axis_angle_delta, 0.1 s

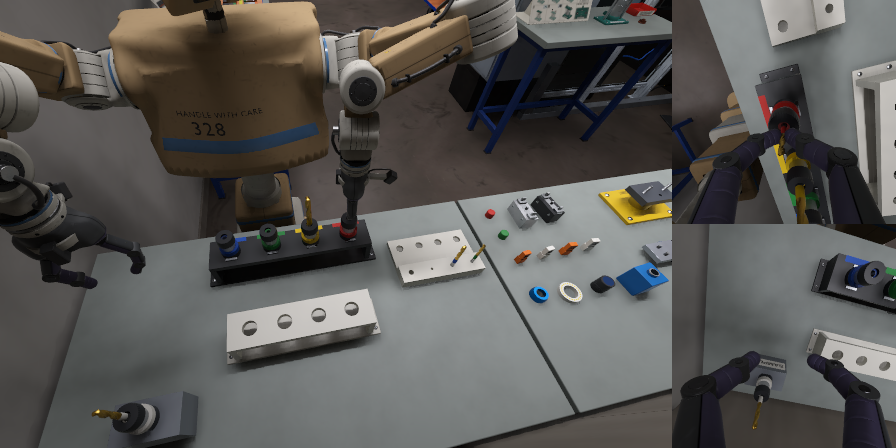R 417 -210 291, 0 0 -100, -21 98 0, 50, tips 0 -34 146, 0 33 147. L 274 226 182, -4 1 -100, 98 -20 -4, 1, tips 0 8 146, 0 -10 146. Base. Camera 702 96 738, -58 13 -81, 19 98 2

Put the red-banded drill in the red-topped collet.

right position: 0.0 0.0 0.0; gripper: 5.0; thumb: 0.0 0.0 0.0; index: 0.0 0.1 0.0
left position: 0.0 -0.1 0.0; gripper: 0.0; thumb: 0.0 0.1 0.0; index: 0.0 -0.1 0.0
base: 0.0 0.0 0.0
